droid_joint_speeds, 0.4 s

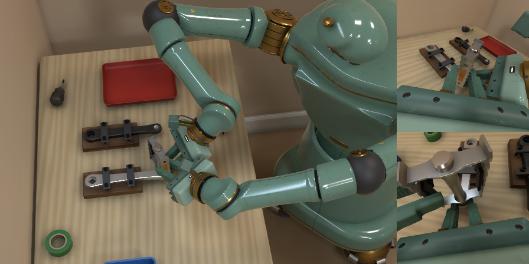R joints 142 45 -115 126 95 -108 143, 613 -252 845, 62 -35 -71, -47 -88 2, 18. L joints 133 -9 -123 53 8 49 80, 639 -227 903, -8 -92 -38, -100 8 1, 23. Torso joints 83. Camera 1229 376 2216, -44 -37 -81, -62 79 -2

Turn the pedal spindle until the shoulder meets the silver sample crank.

[0.09, -0.36, -0.16, -0.27, 0.45, -0.27, 0.65, 0.92, -0.21, -0.27, -0.10, -0.71, -0.24, 0.66, -0.17, 0.82, 0.003]
